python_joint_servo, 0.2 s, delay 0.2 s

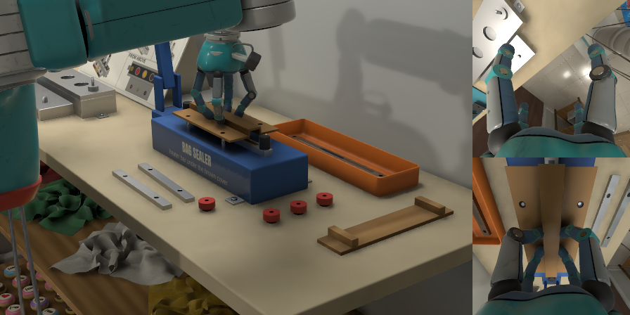R joints 93 36 -82 84 -83 83 116, 497 -92 98, -1 0 -100, -64 77 1, 32, tips 0 -22 122, 23 0 122, 0 23 122, -23 0 122. L joints 72 91 -52 130 -73 93 -32, 339 336 190, 0 0 -100, 0 -100 0, 126, tips 0 73 123, 73 0 123, 0 -73 123, -73 0 123. Torso joints 384. Camera -275 -1090 495, 58 73 -35, 78 -63 -2
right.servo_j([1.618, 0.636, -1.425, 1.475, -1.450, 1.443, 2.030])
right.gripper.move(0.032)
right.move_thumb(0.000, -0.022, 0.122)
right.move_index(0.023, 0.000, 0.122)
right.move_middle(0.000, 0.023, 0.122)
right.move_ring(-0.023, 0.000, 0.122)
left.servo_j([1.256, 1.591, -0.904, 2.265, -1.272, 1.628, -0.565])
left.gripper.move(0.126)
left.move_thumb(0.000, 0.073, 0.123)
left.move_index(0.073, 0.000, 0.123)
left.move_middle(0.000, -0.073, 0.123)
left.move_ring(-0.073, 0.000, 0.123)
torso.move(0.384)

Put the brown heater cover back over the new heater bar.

right.servo_j([1.604, 0.630, -1.434, 1.474, -1.464, 1.428, 2.032])
right.gripper.move(0.017)
right.move_thumb(0.000, -0.007, 0.115)
right.move_index(0.000, 0.000, 0.111)
right.move_middle(0.000, -0.001, 0.110)
right.move_ring(-0.001, 0.000, 0.111)
